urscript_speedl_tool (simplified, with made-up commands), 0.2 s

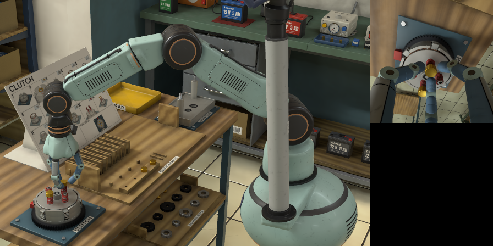R -312 935 1454, 0 100 0, 74 -1 -67, 25, tips 0 -21 147, 18 10 146, -18 10 147. Base. Camera 1049, 1 46 89, 100 -3 0

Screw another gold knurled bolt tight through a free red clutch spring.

speedl(in_tool([0.000, 0.000, 0.005, 0.01, -0.01, -0.65]), a=5)
rq_move(226)
set_thumb([0.000, 0.013, 0.000])
set_index([-0.010, -0.005, 0.000])
set_middle([0.011, -0.006, 0.000])
set_base([0.000, 0.000, 0.00])
